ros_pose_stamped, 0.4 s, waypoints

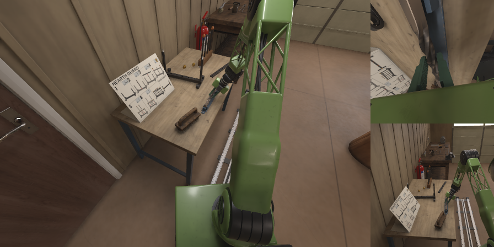R 829 -52 776, 5 49 -87, -46 -76 -45, 22. Base. Camera 16 190 1487, 62 -4 -78, -6 -100 0
pose: {position: {x: 0.8295, y: -0.0518, z: 0.7761}, orientation: {x: -0.938, y: 0.235, z: 0.037, w: 0.251}}
gripper: {position: 0.0219}
base: {forward: 0.0000, left: 0.0000, turn_left: 0.000}

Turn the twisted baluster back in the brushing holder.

pose: {position: {x: 0.8294, y: -0.0487, z: 0.7725}, orientation: {x: -0.929, y: 0.227, z: 0.022, w: 0.290}}
gripper: {position: 0.0003}
base: {forward: 0.0001, left: 0.0000, turn_left: 0.000}
